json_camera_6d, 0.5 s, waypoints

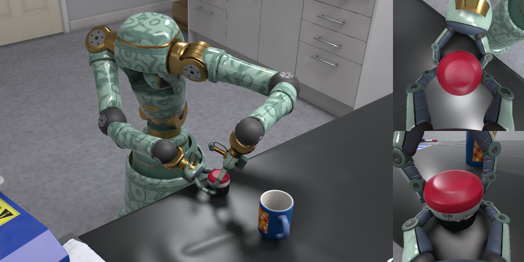R 55 144 1220, 83 52 -23, -49 46 -74, 50, tips 0 -34 96, 0 26 96. L 58 122 1208, -38 70 61, 35 -50 79, 50, tips 0 32 96, 0 -29 97. Camera 786, 0 -85 -53
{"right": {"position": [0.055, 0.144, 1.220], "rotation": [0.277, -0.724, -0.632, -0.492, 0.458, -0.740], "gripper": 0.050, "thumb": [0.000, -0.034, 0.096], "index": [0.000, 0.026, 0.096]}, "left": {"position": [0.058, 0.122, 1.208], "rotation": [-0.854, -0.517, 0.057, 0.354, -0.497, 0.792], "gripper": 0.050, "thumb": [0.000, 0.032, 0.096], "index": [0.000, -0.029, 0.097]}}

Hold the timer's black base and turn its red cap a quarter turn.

{"right": {"position": [0.056, 0.143, 1.221], "rotation": [0.277, -0.726, -0.630, -0.482, 0.462, -0.745], "gripper": 0.035, "thumb": [0.000, -0.009, 0.092], "index": [0.000, -0.007, 0.083]}, "left": {"position": [0.058, 0.122, 1.208], "rotation": [-0.844, -0.531, 0.082, 0.384, -0.489, 0.784], "gripper": 0.035, "thumb": [0.000, 0.007, 0.090], "index": [0.000, 0.005, 0.085]}}
